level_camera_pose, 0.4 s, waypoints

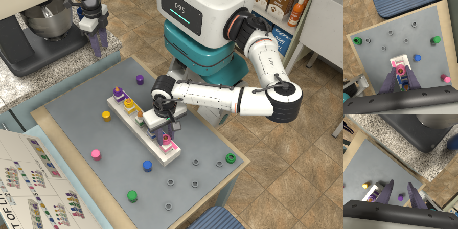R -272 842 901, 0 100 0, 33 0 94, 48. L -15 894 524, 0 100 0, -86 0 -51, 33. Base. Camera 1019, 1 82 57, 100 -1 0
R432710475500600500533500594048 L496723381500600500414500449033 B500500500

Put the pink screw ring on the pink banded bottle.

L496725381500600500414500449000
